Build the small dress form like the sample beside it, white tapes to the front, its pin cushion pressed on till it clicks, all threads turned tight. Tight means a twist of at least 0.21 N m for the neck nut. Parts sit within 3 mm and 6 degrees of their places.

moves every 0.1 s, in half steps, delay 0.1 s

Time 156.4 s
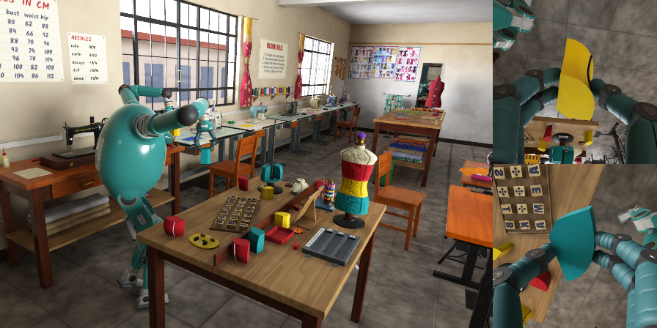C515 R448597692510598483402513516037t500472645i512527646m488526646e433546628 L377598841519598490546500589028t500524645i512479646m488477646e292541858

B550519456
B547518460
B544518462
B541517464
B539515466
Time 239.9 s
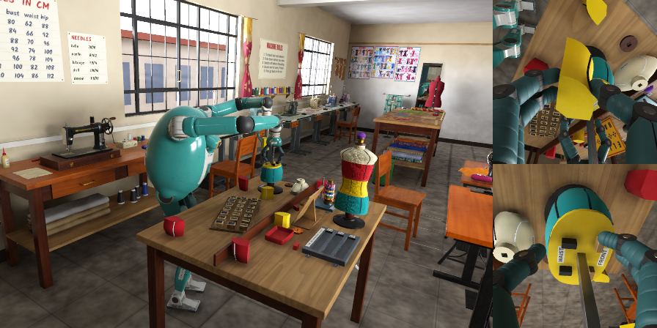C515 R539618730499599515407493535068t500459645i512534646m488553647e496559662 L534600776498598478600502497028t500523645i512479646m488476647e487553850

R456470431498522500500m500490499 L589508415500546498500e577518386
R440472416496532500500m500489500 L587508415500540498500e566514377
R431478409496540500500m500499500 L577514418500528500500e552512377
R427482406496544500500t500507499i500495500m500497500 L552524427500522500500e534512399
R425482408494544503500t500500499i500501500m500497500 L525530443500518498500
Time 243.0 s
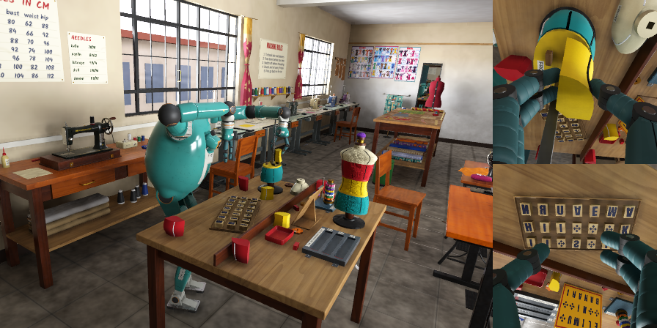C515 R476597647500600500510500599055t500464646i512535646m488536647e418542600 L551611747490598482591501458028t500523645i512479646m488476647e508561814

L500510500
L500510500
L500512500
L500512500
L500512500
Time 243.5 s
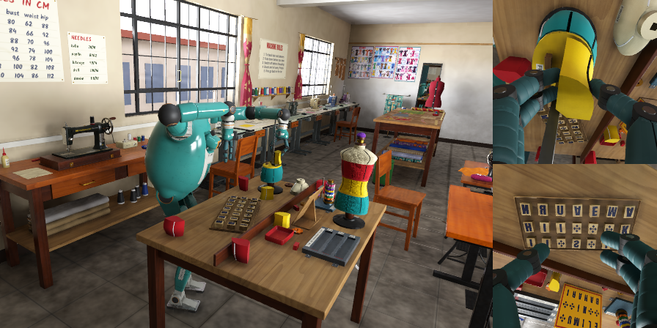C515 R476597647500600500510500599055t500464646i512535646m488536647e418542600 L550614747490598482591501458028t500523645i512479646m488476647e508563815

L500510500
L500510500
Lt500486495i500510497m500515495
L500500500
hold
hold
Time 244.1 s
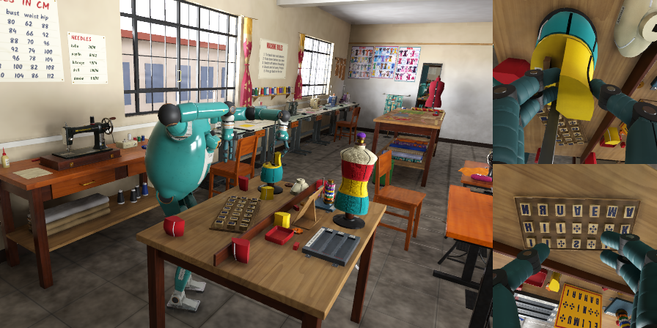C515 R476598647500600500510500599055t500464646i512535646m488536647e418542600 L551616747490598482591501458028t500523645i512479646m488477646e508564815

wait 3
R515510492500502498500 L500500498t500488497i500508498m500511497
R534524484500506496500 Lt500495499i500503499m500504499
R556540475500510496500 Lt500501500i500499500m500499500
R573550467499512494500 Lt500502500i500498500m500498500
R584558460499514492500 Lt500503500i500497500m500497500
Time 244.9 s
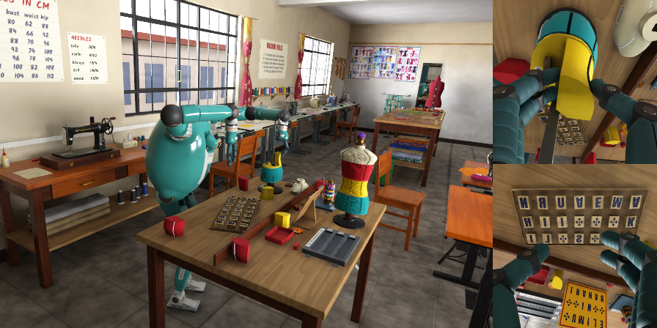C515 R483602644502600499514500599055t500464646i512535646m488536647e422543600 L550616747490598482591501458030t500525646i512478646m488476647e508564815

R590562457499514490500 L500498500t500504500i500496500m500496500
R594564457497514490500 L500482504t500506500i500493500m500494500
R594566457497516490500 L504466514500498500500t500504500i500495501m500497500
R594566457497516490500e562522511 L502464536502488500500t500507500i500491501m500493500
R594566457497516490500 L495472557502474500500t500506500
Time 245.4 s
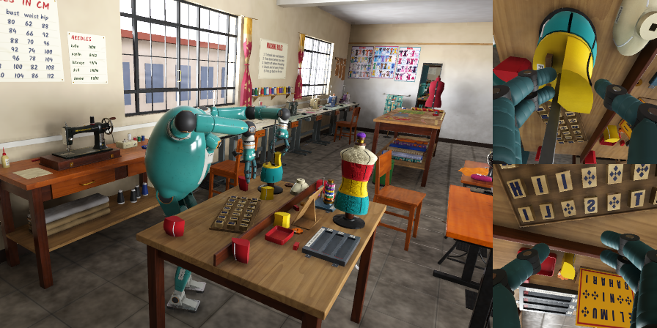C515 R507619633509600497528500596055t500464646i512535646m488536647e436549601 L551612748490598482591501459043t500531646i512472646m488470647e508562815

R596564459497516488500 L471478578504466500500
R592564459497516490500 L446488589506460499500
R588560459495514491500 L428488591508442499500
R578552465495512491500 L419486586510426501500i500499500e431466597
R559540473497510492500 L415484582510424501500e427462585
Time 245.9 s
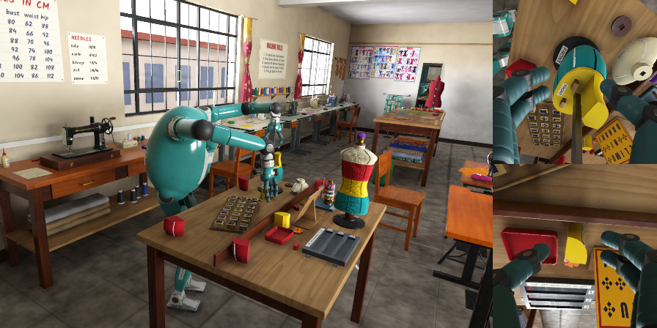C515 R532637621515599493541500591055t500464646i512535646m488536647e454559606 L541607768498599484600501494054t500536646i512465647m488465647e498557837

R540526483 L413482579508430503500e424466575
R521514491500504498500 L411486581509436505500e419470568
L413482581509438505500
L413482581507436507500
L415486578507438507500
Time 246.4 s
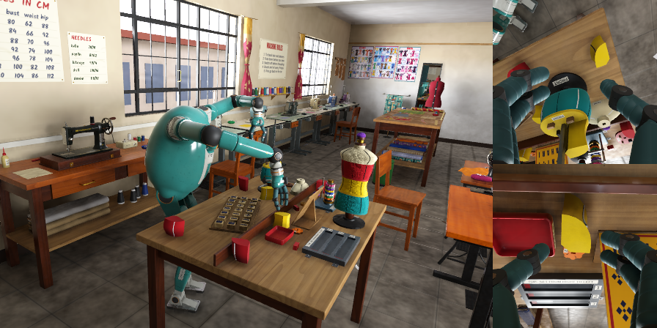C515 R542643617518598491547500588055t500464646i512535646m488536647e461564610 L518602791505600493583500556055t500537646i512465647m488465647e476548858

L422486572505444507500
L431486562505450507500
L447490548503462506500
L466494532502474504500
L484498516
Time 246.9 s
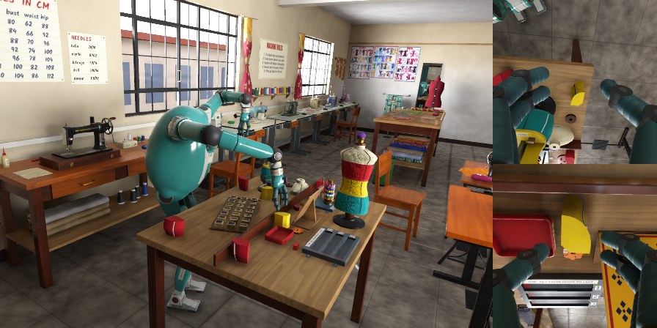C515 R542644617518598491546500589055t500464646i512535646m488536647e461564610 L498598809501600499547500588055t500537646i512465647m488465647e451543868

L496498504500496502500
hold
hold
R500516500498500498500
R500534498
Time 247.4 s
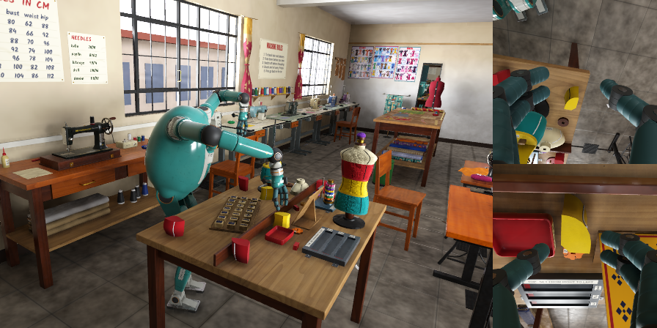C515 R542644617518598491546500589055t500464646i512535646m488536647e461564610 L495598811500600500541500591055t500537646i512465647m488465647e448543869

R502544498
R505542495
R507540495
R505534495
R504518498e509504505
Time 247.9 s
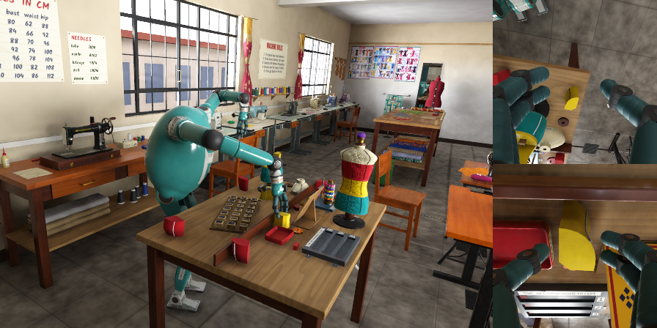C515 R543654616519598490546500589055t500464646i512535646m488536647e463569611 L495598811500600500541500591055t500537646i512465647m488465647e448543869

hold
hold
Rt500504500i500496500m500496500
Rt500512500i500488500m500488500
Rt500512500i500488500m500488500
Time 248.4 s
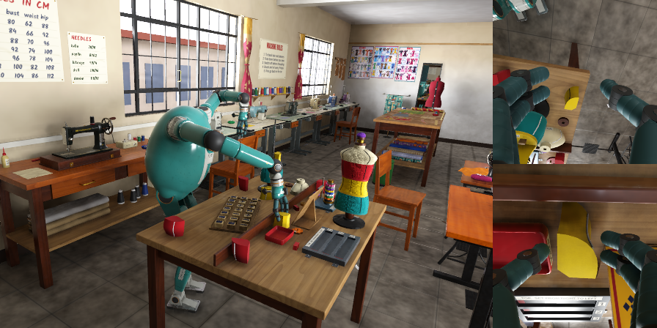C515 R543656616519598490547500589054t500464646i512535646m488535647e464570611 L495598811500600500541500591055t500537646i512465647m488465647e448543869

Rt500512500i500488500m500488500
Rt500502500i500499500m500499500
Rt500506498i500498499m500494498
Rt500512495i500494497m500489496
Rt500515494i500491497m500486496
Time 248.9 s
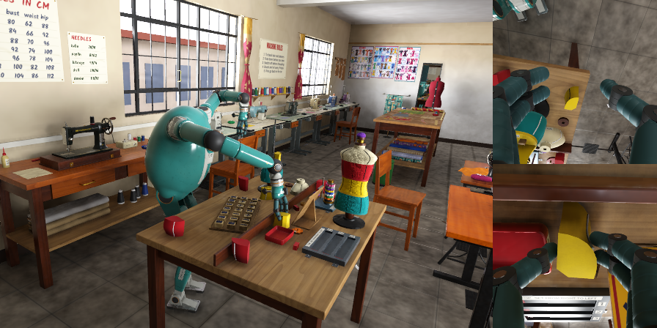C515 R543656616519598490547500589034t500474646i512524646m488527647e464570611 L495598811500600500541500591055t500537646i512465647m488465647e448543869

Rm500486496
Rt500515495i500490498m500484496
R500498500
R500486500
R500472500
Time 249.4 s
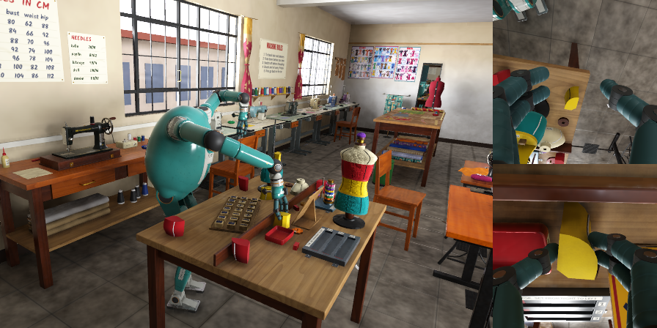C515 R543656616519598490547500589031t500476645i512522646m488527647e464570611 L495598811500600500541500591055t500537646i512465647m488465647e448543869

R500458502
R498450500
R500454500
R498468500
R498486500
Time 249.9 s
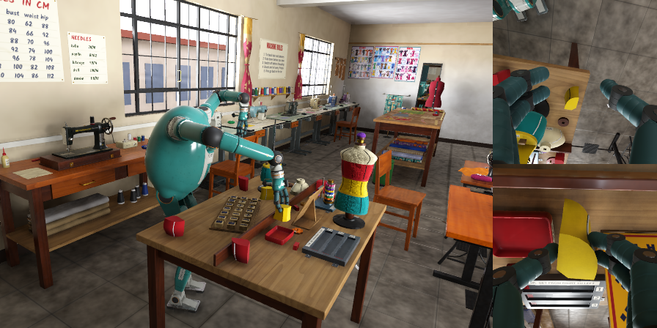C515 R543646616519598490546500589031t500476645i512521646m488527647e462565610 L495598811500600500541500591055t500537646i512465647m488465647e448543869

R500494500
hold
hold
R502480500
R501460506
R494446533500496500500
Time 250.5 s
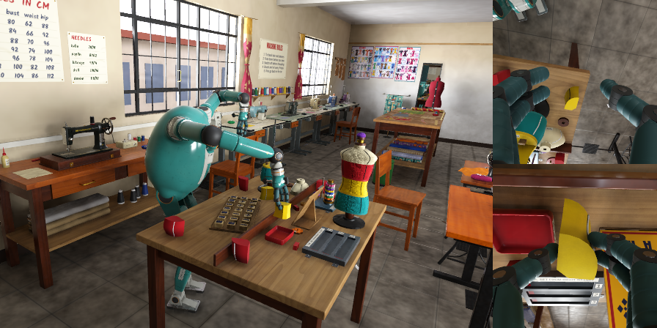C515 R543642616519598490546500589031t500476645i512521646m488527647e462564610 L495598811500600500541500591055t500537646i512465647m488465647e448543869

R487444564500490502500
R484446588500470500500e496466502
R482452605500450500500
R481458611500446502500
R481460613500450502500
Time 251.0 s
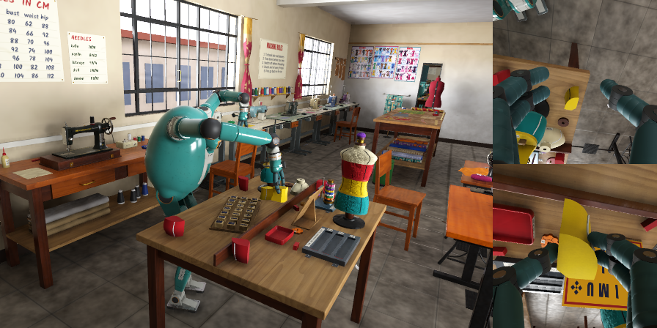C515 R540628634521598494526500596031t500476645i512521646m488527647e460556610 L495598811500600500541500591055t500537646i512465647m488465647e448543869

R481462613500454502500
R483462613502456502500e527482523
R483462613502456502500e532480529
R481462613500456500500e534482534
R481462613500456500500e537484538
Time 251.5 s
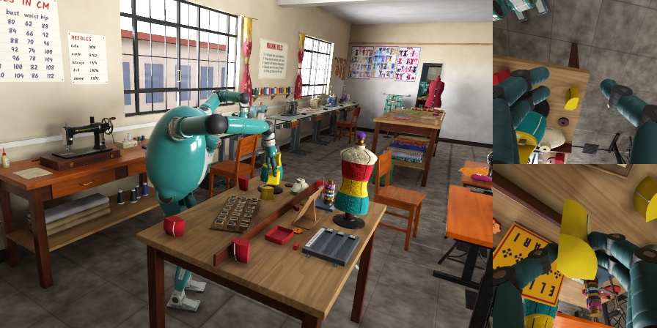C515 R535617665520598504482500598031t500476645i512521646m488527647e466552615 L495598811500600500541500591055t500537646i512465647m488465647e448543869

R481462613500456502500
R481466613500456502500
R483460613500456500500 L500500500
R483460613502456502500e543482561
R483462611500456502500e542482568
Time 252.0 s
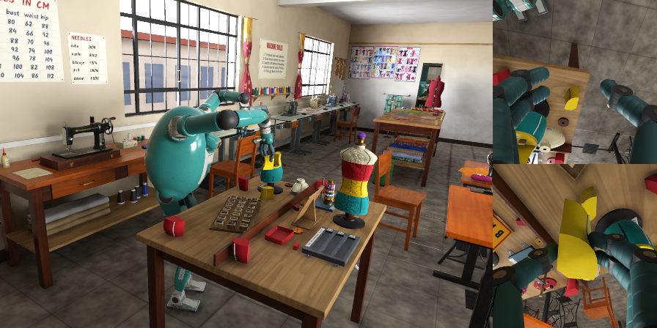C515 R530607696517598511444500583031t500476645i512521646m488527647e478548628 L495598811500600500541500591055t500537646i512465647m488465647e448543869

R481464615500450500500e541488576
R481468615500446500500e539492578
R483484609500450502500e536498580
R487508596500460502500e533510575
R501524562502472500500
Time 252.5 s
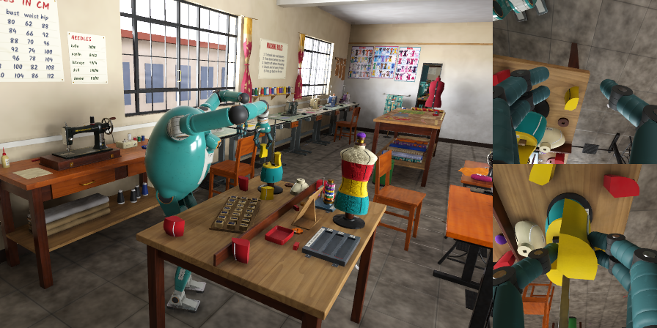C515 R525599727508598517413499549031t500476645i512521646m488527647e489545649 L495598811500600500541500591055t500537646i512465647m488465647e449543869

R517550524500482500500
R529544505
R533526504
R521510504
R506504501
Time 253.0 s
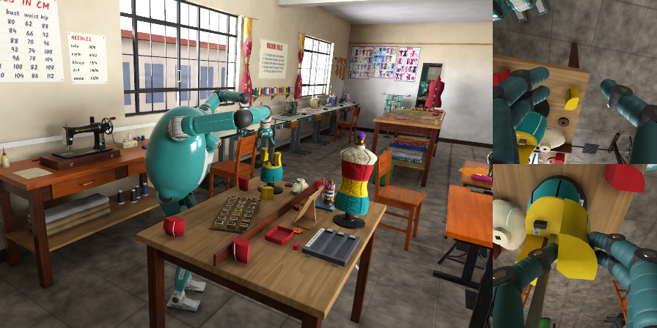C515 R529608736505598518406499535031t500476645i512521646m488527647e493551658 L495598811500600500541500591055t500537646i512465647m488465647e448543869

hold
hold
R502500500t500514496m500483495
R504502502502500500500
R506504501
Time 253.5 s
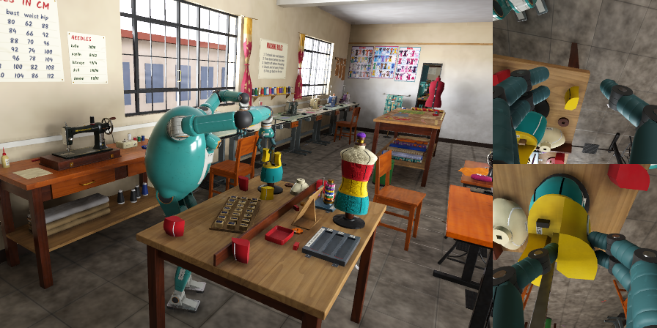C515 R530608736506598518406499535031t500476645i512521646m488526647e494552658 L495598811500600500541500591055t500537646i512465647m488465647e448543869

R508504499
R508506499
R508506499
R508506499502500500500
R506506501
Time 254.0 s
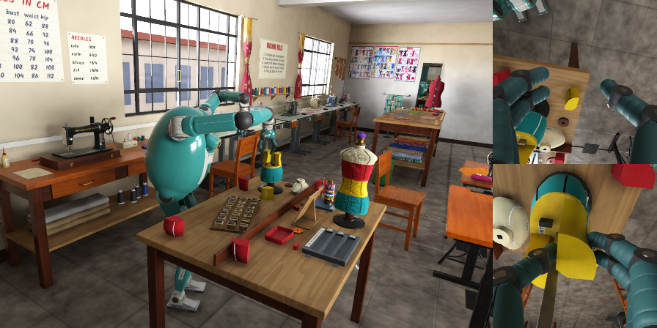C515 R532610736506598519406499535031t500475645i512521646m488526647e494553659 L495598811500600500541500591055t500537646i512465647m488465647e448543869

R502508500
R500510500
R500510500
R500510500
R500510500
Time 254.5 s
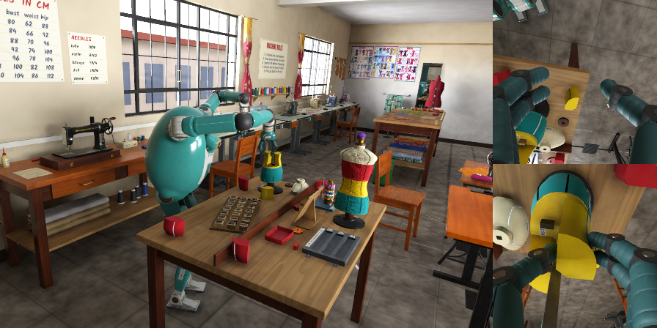C515 R533612736506598520406498535031t500475645i512521646m488526647e494555659 L495598811500600500541500591055t500537646i512465647m488465647e448543869

R500510500
R500510500
R500510500
R500508500
R500500500
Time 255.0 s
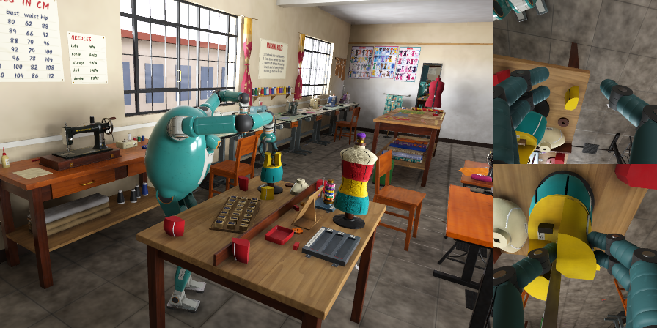C515 R533615736506598520406498535031t500475645i512521646m488526647e494556658 L495598811500600500541500591055t500537646i512465647m488465647e448543869

hold
hold
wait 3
Ri500492497m500485495 L502502500
Rt500507498i500496499m500493498 L511512495500502498500
Rt500499500i500501500m500500501 L523524487500506496500
